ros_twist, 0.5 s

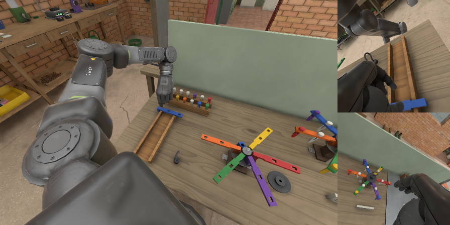R 416 -285 510, 0 0 -100, 100 0 0, 96, tips 15 -12 123, 21 106 124, 4 106 125, -13 107 122, -28 104 102. L 380 436 100, -1 -1 -100, 79 61 -2, 14, tips 15 -26 124, 15 -68 125, 7 -43 74, -10 -40 66, -21 -39 59. Base. Head 45 48. Camera 58 56 590, 46 47 -75, 71 -71 -2

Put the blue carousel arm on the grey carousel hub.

right_twist: {linear: {x: 0.001, y: 0.000, z: 0.000}, angular: {x: 0.00, y: 0.00, z: 0.00}}
right_gripper: {position: 0.096}
right_thumb: {thumb_x: 0.000, thumb_y: 0.000, thumb_z: 0.000}
right_index: {index_x: 0.000, index_y: 0.000, index_z: 0.000}
right_middle: {middle_x: 0.000, middle_y: 0.000, middle_z: 0.000}
right_ring: {ring_x: 0.000, ring_y: 0.000, ring_z: 0.000}
right_little: {little_x: 0.000, little_y: 0.000, little_z: 0.000}
left_twist: {linear: {x: -0.002, y: 0.052, z: -0.058}, angular: {x: -0.01, y: -0.01, z: -0.48}}
left_gripper: {position: 0.014}
left_thumb: {thumb_x: 0.000, thumb_y: 0.000, thumb_z: 0.000}
left_index: {index_x: 0.000, index_y: 0.000, index_z: 0.000}
left_middle: {middle_x: 0.000, middle_y: 0.000, middle_z: 0.000}
left_ring: {ring_x: 0.000, ring_y: 0.000, ring_z: 0.000}
left_little: {little_x: 0.000, little_y: 0.000, little_z: 0.000}
cmd_vel: {linear: {x: 0.000, y: 0.000}, angular: {z: 0.000}}
head: {pan: 0.00, tilt: 0.00}
